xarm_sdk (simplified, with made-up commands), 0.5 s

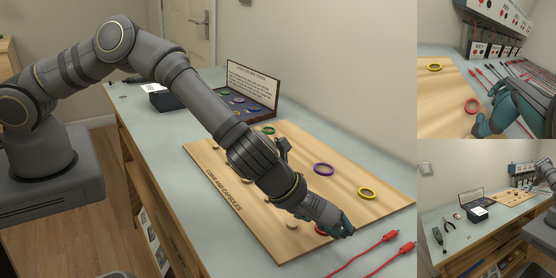R 508 -435 33, 38 20 -90, 46 -89 0, 25, tips 13 13 90, 14 65 92, 5 37 62. Base. Camera 145 -716 456, 37 78 -50, 90 -43 0
arm.set_servo_cartesian([508.2, -435.0, 33.3, -179.9, -25.3, 27.5])
arm.set_gripper_position(263)
arm.move_thumb(13.3, 13.4, 90.3)
arm.move_index(13.6, 65.4, 91.6)
arm.move_middle(5.2, 36.6, 62.4)
base.move(0.0, 0.0, 0.0)

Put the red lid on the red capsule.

arm.set_servo_cartesian([526.8, -424.7, 19.4, -179.9, -25.3, 27.4])
arm.set_gripper_position(233)
arm.move_thumb(13.3, 14.5, 90.3)
arm.move_index(13.6, 64.3, 91.6)
arm.move_middle(5.2, 36.6, 61.4)
base.move(0.0, 0.1, 0.0)
